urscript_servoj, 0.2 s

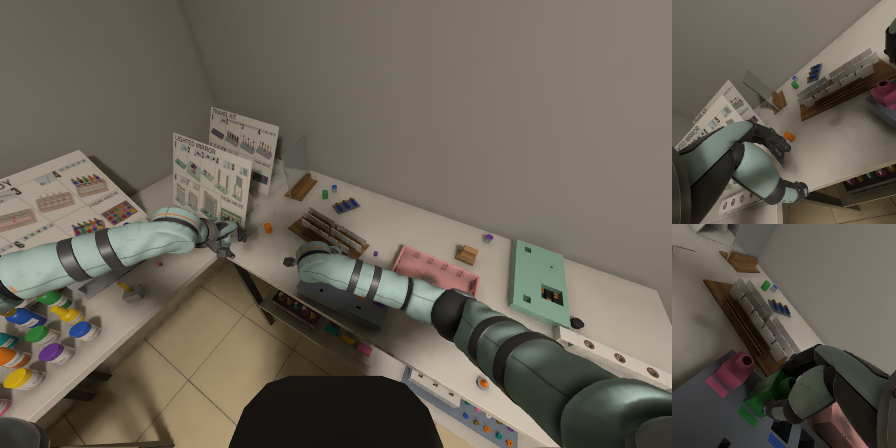R joints 46 7 -60 86 48 -126 136, 452 15 92, 1 0 -100, 90 -44 1, 27, tips 13 18 105, 20 57 105, 5 57 105. L joints 43 74 -55 119 62 -64 72, 461 271 182, 1 0 -100, -98 17 -1, 43, tips 12 -12 104, 20 -67 105, 6 -67 105. Torso joints 342. Base. Head 0 45. Camera 94 2 672, 68 0 -74, 0 -100 0
servoj([0.8107, 0.1275, -1.0445, 1.4923, 0.8378, -2.1920, 2.3812]) # right
rq_move(170) # right
set_thumb([0.013, 0.018, 0.105]) # right
set_index([0.020, 0.057, 0.105]) # right
set_middle([0.005, 0.057, 0.105]) # right
servoj([0.7561, 1.3002, -0.9647, 2.0683, 1.0806, -1.1174, 1.2624]) # left
rq_move(120) # left
set_thumb([0.012, -0.012, 0.104]) # left
set_index([0.020, -0.067, 0.105]) # left
set_middle([0.006, -0.067, 0.105]) # left
set_torso([0.342])
set_base([0.000, 0.000, 0.0000])
set_head([0.0013, 0.7860])

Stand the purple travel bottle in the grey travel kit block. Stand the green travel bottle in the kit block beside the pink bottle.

servoj([0.8208, 0.1379, -1.0804, 1.4661, 0.8303, -2.1330, 2.3782]) # right
rq_move(216) # right
set_thumb([0.014, 0.032, 0.102]) # right
set_index([0.019, 0.051, 0.104]) # right
set_middle([0.005, 0.051, 0.103]) # right
rq_move(119) # left
set_thumb([0.013, -0.011, 0.104]) # left
set_base([0.000, 0.000, -0.0002])
